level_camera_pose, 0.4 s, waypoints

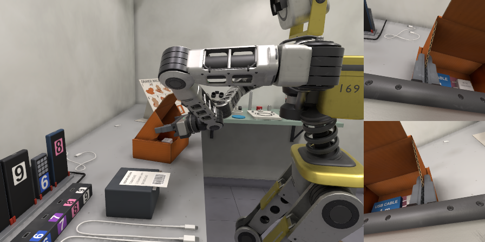R -12 232 1031, -90 27 34, 36 3 93, 3. L -79 232 833, -92 27 28, 28 -3 96, 3. Base. Camera 354, 1 23 97, 100 -2 0
R497558508410527534536503593003 L480558458408527528528497596003 B500500500

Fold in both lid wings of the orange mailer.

R497558508410527534536503593005 L480558458408528528528497596005
